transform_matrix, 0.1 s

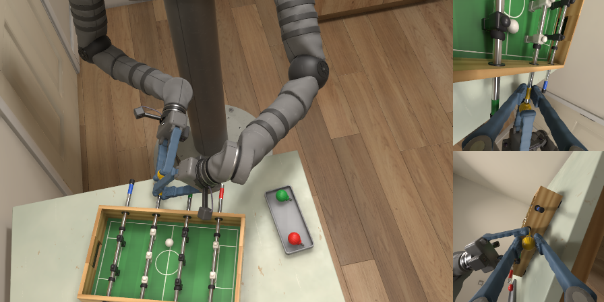R 546 -33 62, 100 -6 0, -3 -53 -85, 26. L 595 -32 65, -5 -74 -67, -4 -67 74, 9. Camera 1111 200 1143, -50 -6 -86, -3 100 -5
right matrix: -0.054 -0.033 0.998 0.546 -0.845 -0.531 -0.063 -0.033 0.532 -0.847 0.001 0.062; gripper: 0.026
left matrix: 0.998 -0.040 -0.049 0.595 -0.064 -0.667 -0.742 -0.032 -0.003 0.744 -0.668 0.065; gripper: 0.009

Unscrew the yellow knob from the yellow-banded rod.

right matrix: -0.021 -0.060 0.998 0.547 -0.358 -0.932 -0.064 -0.033 0.934 -0.359 -0.002 0.062; gripper: 0.000
left matrix: 0.998 -0.044 -0.049 0.595 -0.066 -0.667 -0.742 -0.032 0.000 0.744 -0.668 0.065; gripper: 0.000
